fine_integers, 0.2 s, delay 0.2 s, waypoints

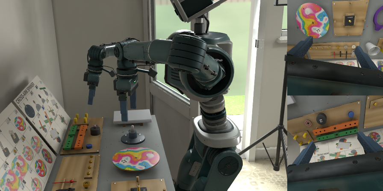R 486 -160 1036, 20 1 -98, 0 100 1, 110. L 320 228 1108, 0 0 -100, 27 96 0, 110. Base. Camera 326 1277 1507, -5 -95 -31, -100 7 -3
48597,-16014,103581,66,29423,82,11000,31987,22817,110764,-4210,-31110,30,11000,0,0,0

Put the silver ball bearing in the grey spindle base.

48442,-16873,102828,64,29397,69,11000,31834,22872,110808,-4090,-31122,36,11000,444,-161,0
